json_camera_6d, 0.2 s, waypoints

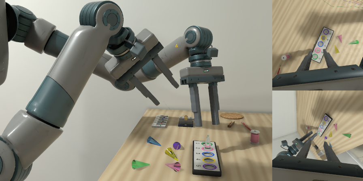R 72 3 723, 55 57 61, -74 67 5, 55. L 214 95 841, 9 99 -8, -94 6 -34, 50. Camera 336, -1 -99 -17
{"right": {"position": [0.072, 0.003, 0.723], "rotation": [0.376, 0.480, -0.792, -0.743, 0.668, 0.052], "gripper": 0.055}, "left": {"position": [0.214, 0.095, 0.841], "rotation": [0.338, -0.109, -0.935, -0.937, 0.055, -0.345], "gripper": 0.050}}

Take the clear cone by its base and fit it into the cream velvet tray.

{"right": {"position": [0.073, 0.003, 0.723], "rotation": [0.376, 0.480, -0.793, -0.743, 0.667, 0.052], "gripper": 0.055}, "left": {"position": [0.212, 0.056, 0.838], "rotation": [0.338, -0.109, -0.935, -0.937, 0.051, -0.345], "gripper": 0.050}}
